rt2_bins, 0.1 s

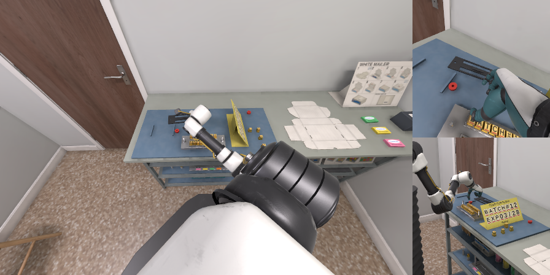R 494 -383 944, 22 21 -95, 72 -70 1, 43, tips 15 6 122, 15 85 119, 7 43 74, -10 41 66, -22 39 59. Base. Head -46 53. Camera 41 -58 1548, 42 -43 -80, -72 -70 0

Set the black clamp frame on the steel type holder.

0 145 118 124 124 131 131 178 128 131 124 128 126 128 128 128 128 128 128 128 128 128 128 128 128 128 128 128
